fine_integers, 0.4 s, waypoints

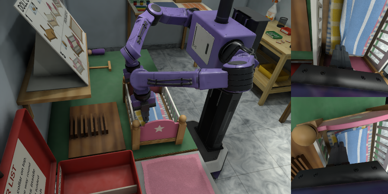R 493 96 118, -15 1 -99, -99 6 15, 3. L 497 286 111, -15 1 -99, -99 6 15, 3. Base. Camera 710 946 793, -23 -74 -63, -97 26 5
49319,9589,11780,20806,-22086,-1734,255,49715,28554,11086,20841,-22074,-1653,296,0,0,0

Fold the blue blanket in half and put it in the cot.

49832,9666,12245,20922,-22018,-1584,414,50088,28589,11319,20849,-22082,-1666,0,1,0,5
